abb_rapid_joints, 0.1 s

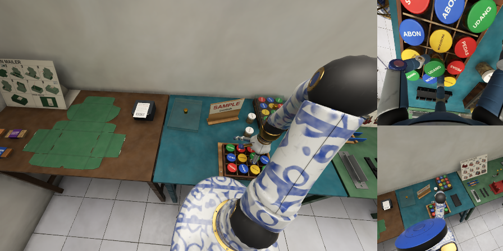R joints 26 26 3 133 -4 21 -4, 367 -127 88, 0 0 -100, 97 -25 0, 101, tips 0 -31 145, 97 56 128, -28 18 147. Torso joints 581. Base. Camera 13 157 795, 58 5 -81, 8 -100 0
MoveAbsJ [25.5,26.1,3.4,132.8,-4.1,21.2,-3.9], vmax, fine, tool0;
g_MoveTo 100.9;
Set_thumb [0.0,-30.6,145.4];
Set_index [96.6,55.9,127.5];
Set_middle [-27.8,17.9,147.3];
Set_torso [581.2];
Set_base [0.0,0.0,0.0];

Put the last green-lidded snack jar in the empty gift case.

MoveAbsJ [25.0,28.9,2.9,132.7,-4.4,18.4,-3.6], vmax, fine, tool0;
g_MoveTo 86.2;
Set_thumb [0.0,-26.4,143.9];
Set_index [97.8,56.5,126.2];
Set_middle [-23.2,12.2,145.6];
Set_base [0.0,0.2,0.0];
